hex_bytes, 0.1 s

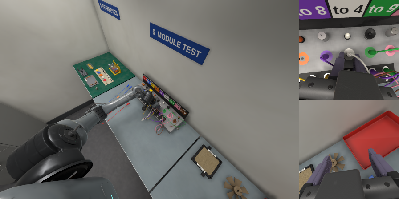R 501 577 -218, 71 67 20, 27 0 -96, 94. L 76 736 454, 45 87 20, 41 0 -91, 25. Base. Head 50 55. Camera 800, 0 82 58, 100 0 0

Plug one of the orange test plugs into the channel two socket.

8008008008008008000007FB803791800800800BAB800800800800800
